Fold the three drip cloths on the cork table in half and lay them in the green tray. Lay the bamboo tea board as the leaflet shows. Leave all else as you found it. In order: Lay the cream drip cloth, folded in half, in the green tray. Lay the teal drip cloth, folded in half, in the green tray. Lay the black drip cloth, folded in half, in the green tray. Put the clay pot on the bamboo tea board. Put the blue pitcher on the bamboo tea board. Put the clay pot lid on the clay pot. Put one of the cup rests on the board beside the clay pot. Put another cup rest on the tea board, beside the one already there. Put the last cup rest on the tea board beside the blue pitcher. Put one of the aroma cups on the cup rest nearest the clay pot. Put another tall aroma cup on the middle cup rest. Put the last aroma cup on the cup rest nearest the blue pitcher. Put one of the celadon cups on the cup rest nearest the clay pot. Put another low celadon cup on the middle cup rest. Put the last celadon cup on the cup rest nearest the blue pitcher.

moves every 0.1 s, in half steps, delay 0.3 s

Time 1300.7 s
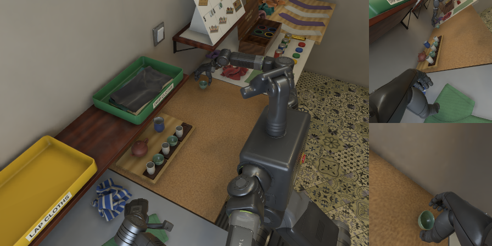C546 R529743576497600502414496550066t515506625i521587626m504588626r487588622l472590609e624692533 L466726356499599510508510401046t515484624i521423625m504422625r487422622l472420609e526673279

R503516500t500503500m500499500
R500516500t500499500
R500514500
R500512500
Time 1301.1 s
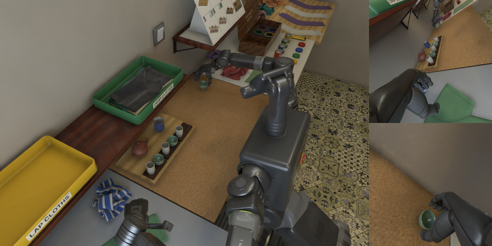C546 R529745576497600502414496550063t515508625i521587626m504587626r487588622l472589609e624692533 L466726356499599510508510401046t515484624i521423625m504422625r487422622l472420609e526673279

R501508498
R501506498
hold
hold
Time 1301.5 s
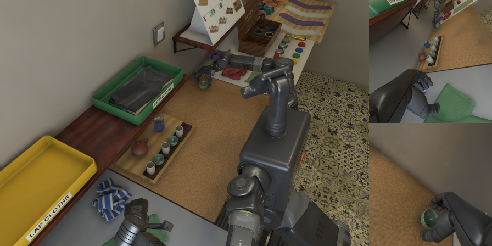C546 R529748576497600502414496550063t515508625i521587626m504586626r487587622l473589609e624693533 L466726356499599510508510401046t515484624i521423625m504422625r487422622l472420609e526673279

hold
Rt500502500i500498500m500497500r500497500l500497500
Rt500501500i500500499m500499500
Rt501506500i500498500m500498500
Rt500499500i499500500
Rt500505499i500497500m500497499
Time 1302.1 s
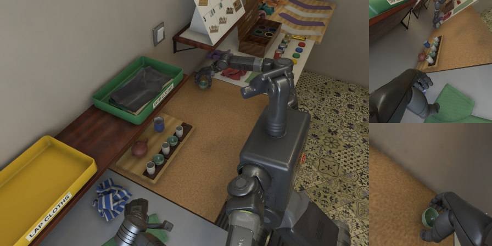C546 R530749576497600502414496550063t515508625i521586626m504586626r487586622l473588609e624693533 L466726356499599510508510401046t515484624i521423625m504422625r487422622l472420609e526673279

Rt500499500i500498500m500499500
Rt500504500m500499500r500497500l500497500
Rt500501500i500498500m500498500r500498500
Rt500503500m500499500r500497500
Rt500508500i500495500m500497500
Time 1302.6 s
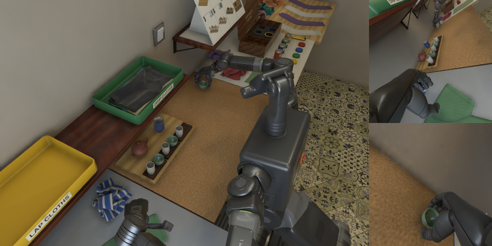C546 R530749576497600502414496550055t515512624i521583625m504583625r487583622l473584609e624693533 L466726356499599510508510401046t515484624i521423625m504422625r487422622l472420609e526673279

Rt500503500m500496500r500496500l500497500
Rt500503500i500498500m500498500
Rt500507499i500496500m500496500r500495500l500495500
Rt501513498i500493499m500496499r500495500l500495500
Rt501513498i500493499m500495499
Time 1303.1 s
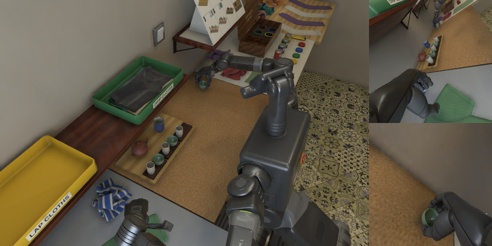C546 R530749576497600502414496550046t515518624i521579625m504579625r487579622l473581609e624693533 L466726356499599510508510401046t515484624i521423625m504422625r487422622l472420609e526673279

Rt501512498i500493499m500492499r500496500l500496500
Rt500512498r500497500
Rr500497500
Rt500512498l500499500
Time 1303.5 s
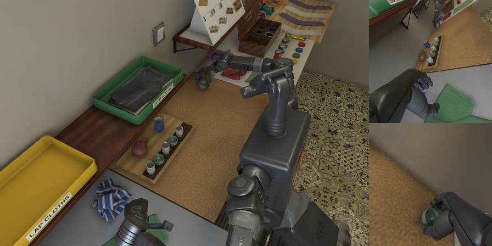C546 R530749576497600502414496550041t516521624i521575625m504579625r487574622l473575609e624693533 L466726356499599510508510401046t515484624i521423625m504422625r487422622l472420609e526673279

Rt500509499i500496500m501495499
Rt499507499i500498500m501496499
Rt499505499i500499500
Rt499504499m500497499
Rt499503500i499500500
hold
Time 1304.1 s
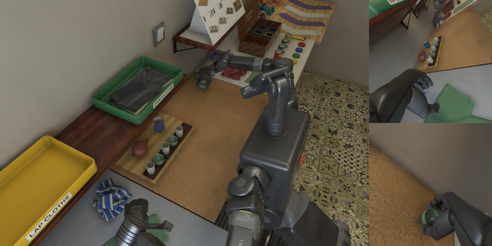C546 R529749576497600502414496550041t515520625i521575625m504578626r487572622l473573609e624693533 L466726356499599510508510401046t515484624i521423625m504422625r487422622l472420609e526673279

Rt500505500
R502490497t500505499i500499500
R503478492
R502468481t500503499i501500500
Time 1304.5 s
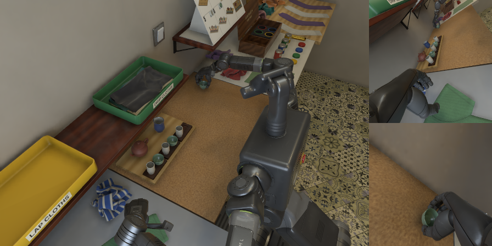C546 R529749576497600502414496550043t515518625i521575625m504577625r487572622l473573609e624693533 L466726356499599510508510401046t515484624i521423625m504422625r487422622l472420609e526673279

R500466470
R498470456500498500500t500506499i500499499
R494478445t500509499i500497500m500496500
R491484436498498499500t500510498i500496499
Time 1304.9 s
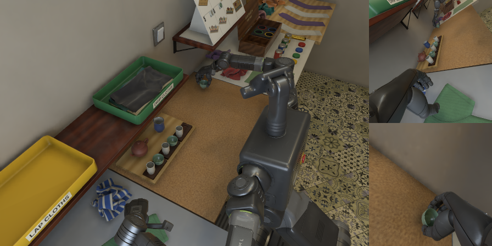C546 R530746574497600502414496550043t515518624i521575625m504578625r487572622l473573609e625692533 L466726356499599510508510401046t515484624i521423625m504422625r487422622l472420609e526673279

R487488430498498499500t500511498m500495499
R485490426500496500500t500509499
R484492425t499507499i500498500
R484494425m501496499
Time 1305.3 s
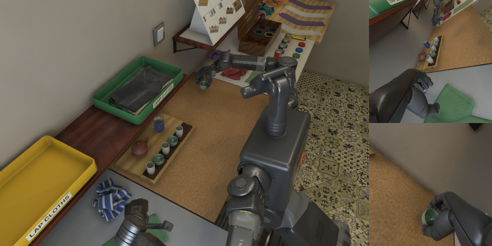C546 R529742564497600502413496550042t515519624i521574625m504578626r487572622l473573609e628691532 L466726356499599510508510401046t515484624i521423625m504422625r487422622l472420609e526673279

R483494430498498499500t499507499
R482494431498496499500t500506499
R482492434500496500500i499499500
R482494434500496500500
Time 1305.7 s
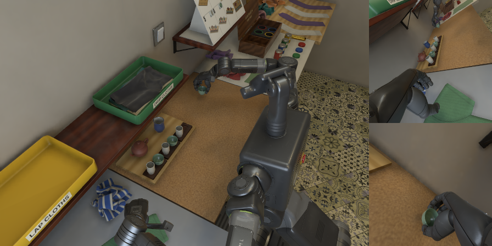C546 R526740550497600502412496548041t515519624i521574625m504577625r487572622l473573609e628691532 L466726356499599510508510401046t515484624i521423625m504422625r487422622l472420609e526673279

R483494432500496500500e481500506
R482494434500496500500m500497499
R481494436500496500500
R479496434498496499500m500496499
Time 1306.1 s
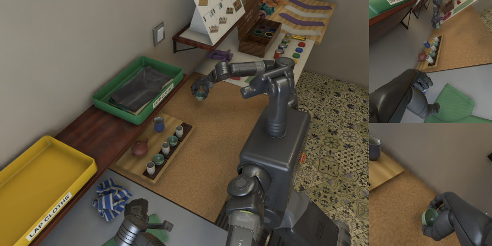C546 R522739536497600502411496546042t515519624i521575625m504577625r487572622l473573609e624692533 L466726356499599510508510401046t515484624i521423625m504422625r487422622l472420609e526673279

R479496434t500507499
R479496434500496500500t500508499i500497499
R478496436
R477498438500496500500i500498500
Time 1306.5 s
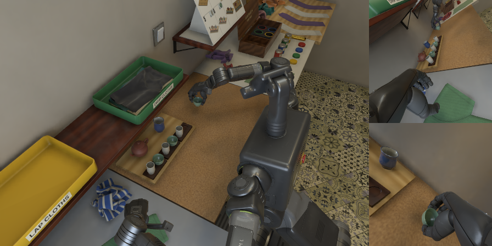C546 R519739524497600502410497544042t515519624i521575625m504578625r487572622l473573609e618693534 L466726356499599510508510401046t515484624i521423625m504422625r487422622l472420609e526673279

R472498437e442506501
R471500438t500509499i500497500m500495499
R471500438500498500500
R471502438t500508499
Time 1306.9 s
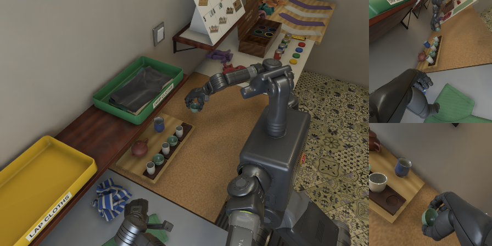C546 R514738511497600502409496542042t515519624i521574625m504578625r487572622l473573609e609696535 L466726356499599510508510401046t515484624i521423625m504422625r487422622l472420609e526673279

R472504441t500507499i500498500m500496500
R472506444t499505500i500499500
R475508454m500497500
R479510462t499504499m500497499
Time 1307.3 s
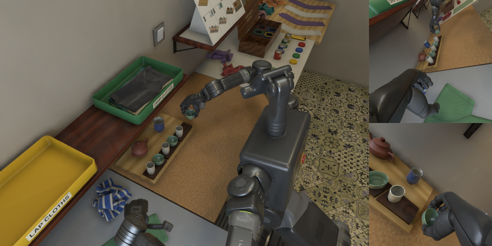C546 R508738499497600502409497541041t515520624i521574625m504578625r487572622l473573609e596698534 L466726356499599510508510401046t515484624i521423625m504422625r487422622l472420609e526673279

R485510474t500503499i500500499
R492508484t500502499
hold
R501500498t500508499i500498500
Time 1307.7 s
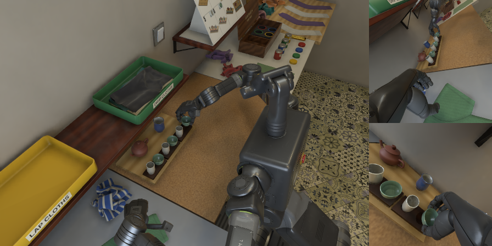C546 R503740489497600502409497541042t515519625i521575625m504578626r487572622l473573609e585701532 L466726356499599510508510401046t515484624i521423625m504422625r487422622l472420609e526673279

Rt500513498i500496500m500496499
Rt501516498i500494500m500495499
Rt500514498r500498499
Rt500511498i500495499l500499500
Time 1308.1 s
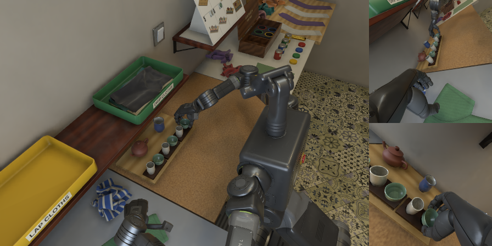C546 R501742486497600502409497541043t515518624i521575625m504577625r487572622l473573609e583702531 L466726356499599510508510401046t515484624i521423625m504422625r487422622l472420609e526673279

Rt500508498i500497499m500495499r501499499
Rt499506499i500498500m500496500
Rt499504499i499499500r501501500
Rr500501500
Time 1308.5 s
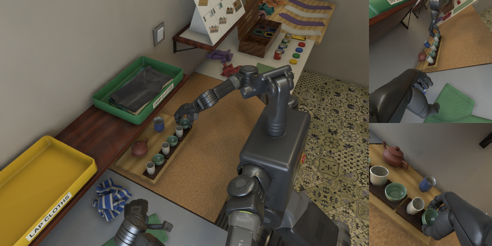C546 R501742486497600502409497541041t515520624i521574625m504578625r487571622l473573609e583702531 L466726356499599510508510401046t515484624i521423625m504422625r487422622l472420609e526673279

R503498502
Rt500505500i500499500e502492504
R503498502m501497499
hold
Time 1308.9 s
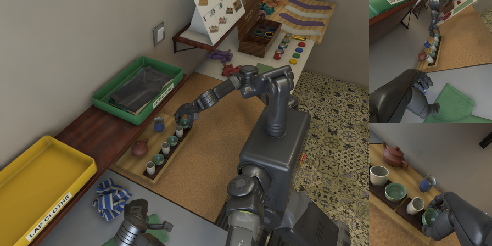C546 R501742486497600502409497541042t515519624i521575625m503577626r488573621l473572609e583702531 L466726356499599510508510401046t515484624i521423625m504422625r487422622l472420609e526673279

Rt500504500
Rt500503499
R502498501t501502499i500501500m500498499
R502500501
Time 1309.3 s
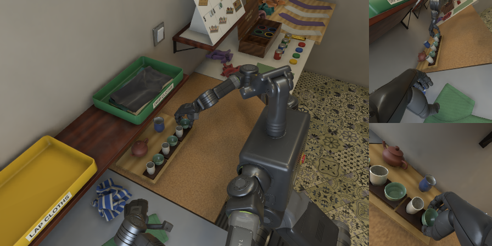C546 R502742487497600502409497541042t515519625i521575625m504577626r488573621l473572609e583701531 L466726356499599510508510401046t515484624i521423625m504422625r487422622l472420609e526673279

R502504501t501505500i500499500
R502506501t500509499i500496499m500496499
R500508500t500514498i500494499m500495499r500499500
R500508500t500513498
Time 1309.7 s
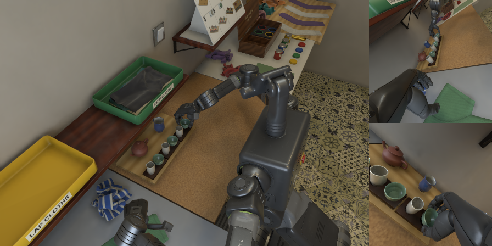C546 R502742487497600502409497541043t515518624i521575625m504577625r488573621l473572609e583701531 L466726356499599510508510401046t515484624i521423625m504422625r487422622l472420609e526673279

R502506501t500511498
R502504501t500508499i500497500
R502502501t500507499m500496500
Rt499506499i500498500
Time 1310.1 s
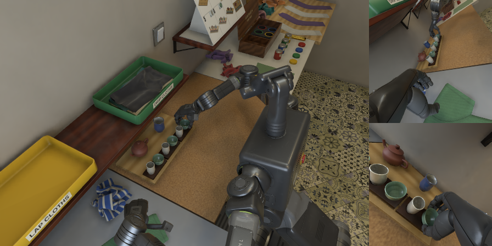C546 R501743487497600502409497541041t515520624i521574625m504578625r488573621l473572609e583702531 L466726356499599510508510401046t515484624i521423625m504422625r487422622l472420609e526673279

Rt499505500
Rt499503500i500499500
Rm500497499
Rt500502499i499500500
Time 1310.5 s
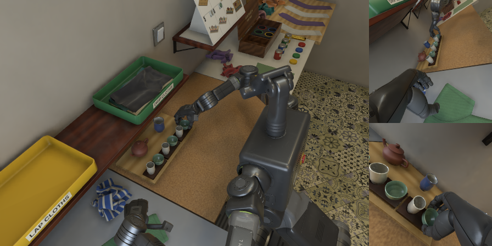C546 R501744487497600502409497541041t515520624i521575625m504578626r488573621l473572609e583702531 L466726356499599510508510401046t515484624i521423625m504422625r487422622l472420609e526673279

hold
Rr500501500
Rt500501500i501500500m500499500r500501500
Ri501500500m500501500r500499500
Rt500499500i500502500m500502500r500501500l500502500
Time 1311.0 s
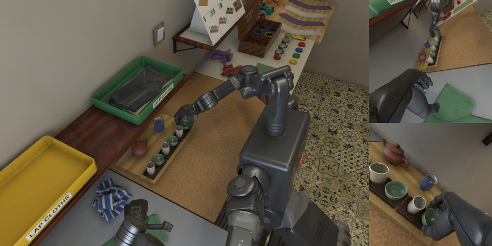C546 R501744487497600502409497541042t515518624i521575625m504577625r488572621l473572609e583702531 L466726356499599510508510401046t515484624i521423625m504422625r487422622l472420609e526673279

Rt500498500i500503500m500503500r500503500l500503500
Rt500497500i500504500m500503500r500504500l500504500
Rt500496500i500503500r500504500l500504500
Ri500502500m501500500r500505500l500507500
hold
Rt500497500i500503500m500501500r500505500l500505500
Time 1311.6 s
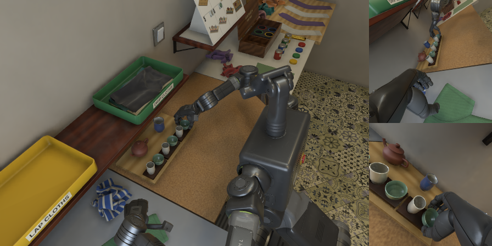C546 R501744487497600502409497541047t515516624i521578625m503580625r488576621l473575609e583702531 L466726356499599510508510401046t515484624i521423625m504422625r487422622l472420609e526673279

Rm500502500l500504500
hold
hold
Rt500497500i500503500m500503500r500503500l500502500
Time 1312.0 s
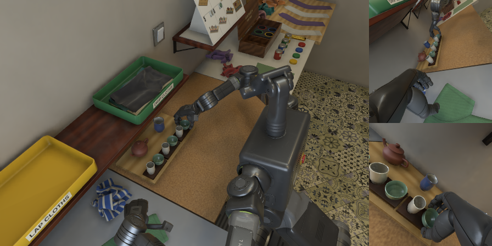C546 R501744487497600502409497541052t515513624i521580625m504581625r487581621l472582609e583702531 L466726356499599510508510401046t515484624i521423625m504422625r487422622l472420609e526673279

Rl500502500
Rl500502500
hold
Rt500499500i500501500r500501500l500501500
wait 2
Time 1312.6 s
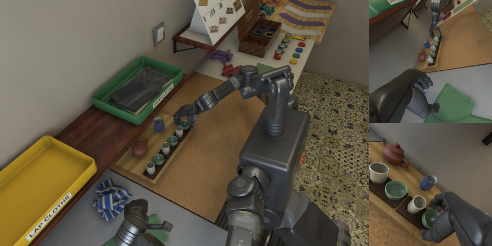C546 R501744487497600502409497541061t515508624i521585625m504585625r487586621l472588609e583702531 L466726356499599510508510401046t515484624i521423625m504422625r487422622l472420609e526673279

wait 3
R503482502i500501500m500501500 Lt500502500i500498500m500499500r500498500l500499500
R503466502t500498500i500502500m500502500r500502500l500501500 Lt500503500i500497500m500497500r500497500l500498500
R505450504m500502500 Lt500504500i500496500m500496500r500496500l500496500
R508446506t500497500i500502500m500502500r500502500l500502500 Lt500502500i500498500m500498500r500498500l500498500
R522450517t500497500i500502500m500503500r500502500l501502499 Lt500505500i500495500m500495500r500495500l501497500
R538458529i500502500r500502500 Lt500502500i500498500m500498500r500498500l500498500
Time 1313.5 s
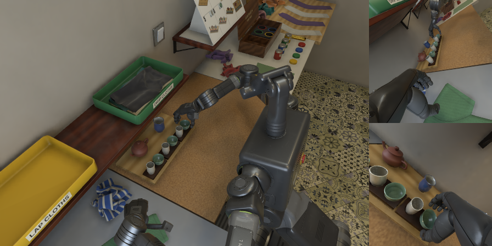C546 R502740487497600502409497541064t515507624i521586625m504586625r487587621l472589609e583701531 L466726356499599510508510401050t515486624i521421625m504421625r487420622l472418609e526673279

R550470537500498500500t500497500i500503500m500503500r500503500l500503499 Lt500506500i500495500m500495500r500495500l501497500
R551478538500496503500i500503500r500503500 Lt500502500i500498500m500498500r500498500l500498500
R553484540500494503500t500497500i500503500m500503500r500503500l499506498e583480512 Lt500505500i500495500m500495500r500495500l500495499
R556488539500494503500i500502500 Lt500502500i500498500m500498500r500498500l500497500
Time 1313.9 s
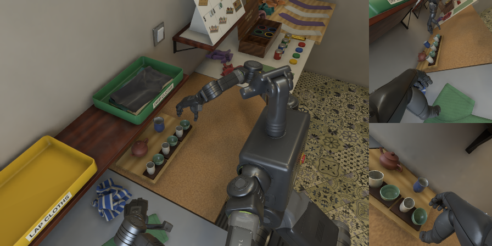C546 R506731490497600502409497541069t515504624i521589625m504589625r487589621l473588609e587697533 L466726356499599510508510401058t515489624i521417625m504417625r487416622l473415609e526673279

R557488540500492503500t500497500i500503500m500503500r500503500l500503499 Lt500505500i500495500m500495500r500495500l500495499
R559488542500492503500t500497500m500503500l500502499 Lt500502500i500498500m500498500r500498500l500498500
R560490543500492503500t500496500i500503500m500504500r500504500l500503499 Lt500505500i500496500m500495500r500496500l500497499
R564492545500494503500 Lt500503500i500498500m500498500
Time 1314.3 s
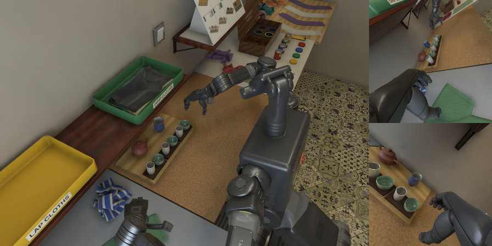C546 R517728498495600502407494537075t515502624i521592626m504592625r487593622l472594607e602693535 L466726356499599510508510401066t515494624i521412625m504412625r487412622l473410609e526673279

R561494546500494503500t500497500i500503500m500503500r500503500l500504498 Lt500505500i500496500m500496500r500496500l500496498
R561494546502492501500t500498500i500503500m500503500r500503500 Lt500503500l500498499
R558496546500492500500t500497500i500503500m500503500r500503500l500502499 Lt500504500i500496500m500496500r500496500l500496498
R558498546499492502500i500503500m500503500r500503500l500502499 Ll499496498
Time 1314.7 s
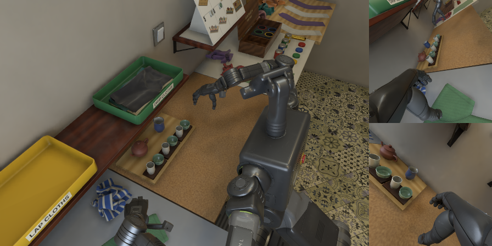C546 R528727507493600503406492533083t515497624i521595626m504596625r487597622l472597606e623690534 L466726356499599510508510401075t515498624i521408625m504408625r487408622l473406608e526673279

R555498546499494502500t500498500l500502499 Lt500504500i500496500m500496500r501496500l499494498
R558500546502492501500t501498500i500502500m500503500r500503500l500502499
R555498546502492501500t501498500i500502500 Lt500504500i500496500m500496500r500496500l499495498
R555500546500492500500t500498500i500502500m500502500r500502500l500502499 Ll500497499
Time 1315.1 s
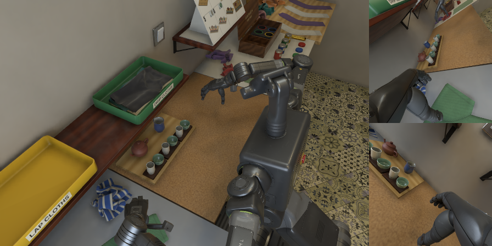C546 R540726515492600502404491527091t514494624i521600625m504600625r487600622l472600605e642685527 L466726356499599510508510401084t515503624i521404625m504404625r487403622l473406607e526673279

R554500545499494502500t500498500i500502500m500502500r500502500 Lt500503500i500497500m500496500r500496500l500497498
R555500546500492500500t500497499i500502499m500503500r500503500l500502499e546492459 Li500498500m500497500
R554498548500492500500e544494461 Lt500503499i500497499m500496500r500497500l500497498
R551498546500492500500i500503499m500502500r500502500e532496467 Lr500497500l500499500
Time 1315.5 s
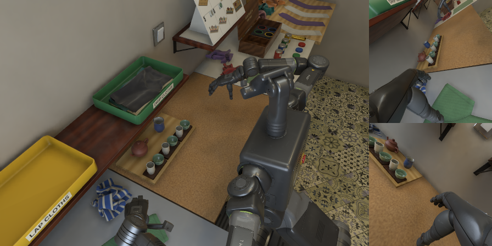C546 R551726524491600502403491522096t515491624i521603625m504602625r487603622l472602603e656680518 L466726356499599510508510401093t515507624i521399625m504400625r487399622l472400605e526673279

R546502542500494500500t500499500 Lt500503499i500498499m500497500r500497500
R538500536500494500500i500505499m500501500l500501499 Ll501500500
R530498527t500499500m500501500 Li500495499m500498500r500499500l500498499
R522498521500496500500 Li500495498
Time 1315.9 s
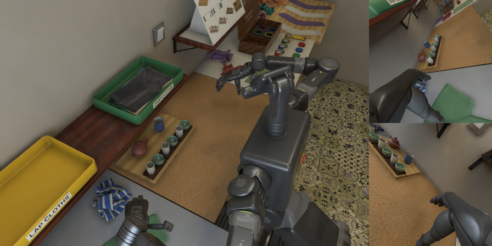C546 R561726533490599502402490517096t515489623i521602626m504605625r487606622l472603603e664679510 L466726356499599510508510401096t515510624i521399626m504396625r488395622l472397603e526673279

R512500511500498500500
hold
hold
hold
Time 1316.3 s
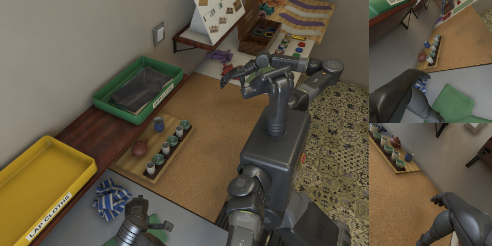C546 R567726538489599502402489514096t515488623i521605624m504606626r487606622l473601604e667678507 L466726356499599510508510401096t515511623i521396624m504394625r488393622l472396602e526673279

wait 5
R496500499
L497500500
hold
hold
hold
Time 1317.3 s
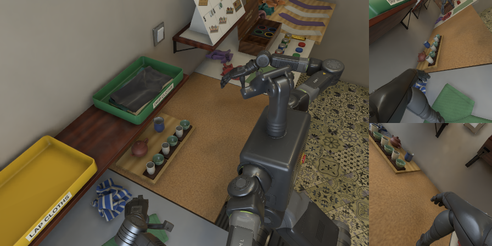C546 R567726538490599502402489514096t515488623i521606624m504606626r487606622l473601604e667678507 L466726356499599510508510401096t515511623i521395624m504394625r488393622l472395602e526673279

hold
hold
hold
hold
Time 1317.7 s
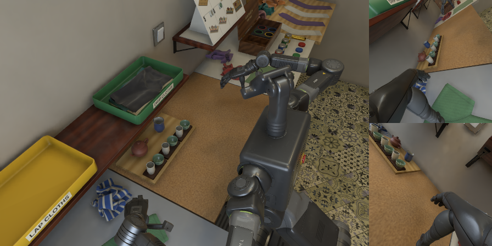C546 R567726538490599502402489514096t515488623i521606624m504606626r487606622l473601604e667678507 L466726356499599510508510401096t515511623i521395624m504394625r488393622l472395602e525674279

hold
hold
hold
hold
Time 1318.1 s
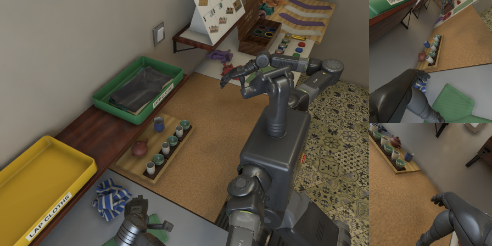C546 R567726538490599502402489514096t515488623i521606624m504606626r487606622l473601604e667678507 L466726356499599510508510401096t515511623i521395624m504394625r488393622l472395602e525674279

hold
hold
hold
hold
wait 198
done
